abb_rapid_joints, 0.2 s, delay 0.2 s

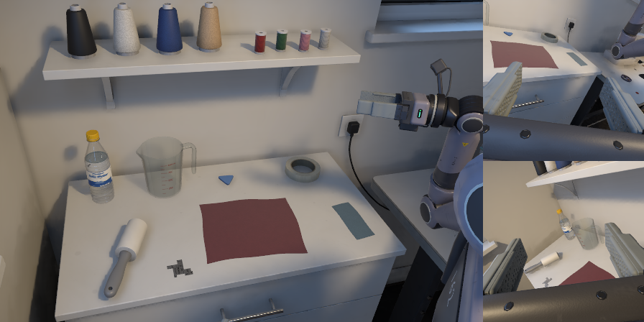R joints 29 44 37 140 -115 89 27, 391 -370 397, 98 18 -7, 17 -96 -22, 94. L joints 10 28 0 124 -77 70 -38, 380 122 201, 19 -98 -7, -97 -20 13, 94. Torso joints 381. Camera 247 466 772, 38 -74 -56, -87 -49 5
T_ROB_R: MoveAbsJ [29.2,44.3,37.5,140.3,-115.4,88.8,26.9], vmax, fine, tool0;
T_ROB_R: g_MoveTo 94.0;
T_ROB_L: MoveAbsJ [10.2,28.0,0.5,123.8,-76.9,69.7,-38.0], vmax, fine, tool0;
T_ROB_L: g_MoveTo 94.0;
Set_torso [380.7];

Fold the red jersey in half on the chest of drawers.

T_ROB_R: MoveAbsJ [30.6,45.4,36.6,139.7,-115.1,89.1,27.7], vmax, fine, tool0;
T_ROB_L: MoveAbsJ [11.0,28.4,0.4,124.1,-76.8,69.6,-36.8], vmax, fine, tool0;
Set_torso [334.9];
